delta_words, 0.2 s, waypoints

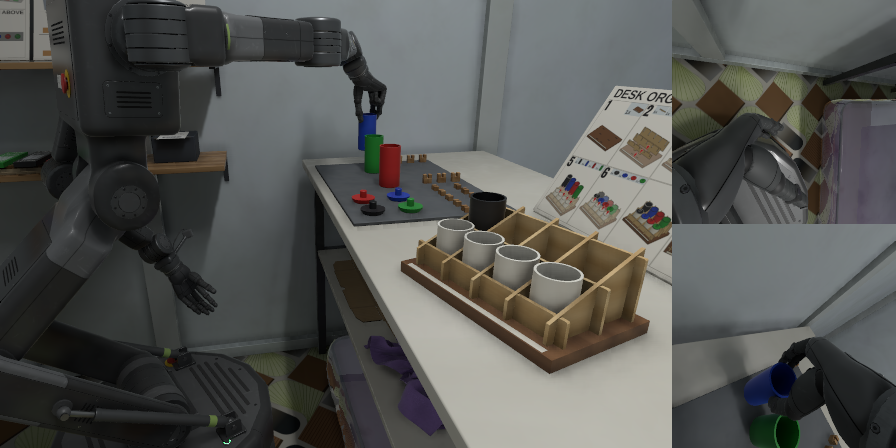R 93 173 1399, 4 100 5, 66 -7 75, 47, tips 15 15 124, 24 77 125, 6 77 125, -10 42 56, -22 42 51. L -375 682 1221, 81 48 -32, 22 -77 -60, 96, tips 15 12 123, 21 -106 124, 4 -106 125, -13 -107 122, -28 -104 102. Base. Camera 1091, 0 34 94, 100 1 0

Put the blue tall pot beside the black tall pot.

R right 3 up 59 near 12 cw 1 close 15t501515498i499492499m500493499r500500500l500500500 L right 0t500500500i500500500m500500500 B500500500
